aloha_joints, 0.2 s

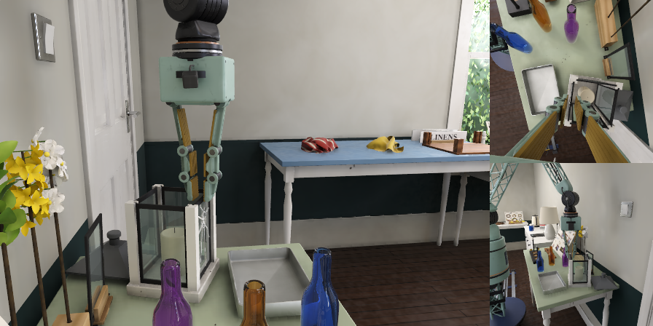R joints 43 36 112 0 32 67, 545 -480 203, 0 0 -100, 94 -34 0, 19. Torso joints 150. Camera 565 215 399, -15 -97 -21, -99 15 0
[0.751, 0.628, 1.959, 0.003, 0.556, 1.161, 0.11, 0.150]

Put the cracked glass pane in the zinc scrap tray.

[0.753, 0.652, 1.973, 0.005, 0.514, 1.154, 0.09, 0.150]
